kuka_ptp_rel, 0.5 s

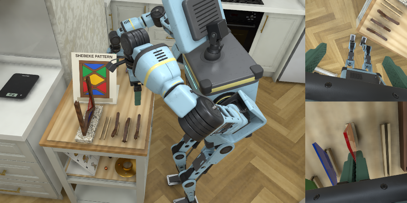R joints -49 110 37 83 103 -64 -69, 437 -560 932, 0 0 -100, 97 -26 0, 3. L joints 147 30 -94 91 -53 105 -115, 402 140 1324, 1 0 -100, 0 -100 0, 110. Torso joints 488. Base. Camera 485 782 1919, -16 -69 -71, -98 19 4

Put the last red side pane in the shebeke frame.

R: PTP_REL {A1 14.92, A2 -2.32, A3 1.18, A4 3.26, A5 -0.89, A6 -15.08, A7 2.95}
R: GRIP(0.2)
L: PTP_REL {A1 -0.02, A2 -0.03, A3 -0.01, A4 -0.06, A5 -0.02, A6 0.00, A7 -0.03}
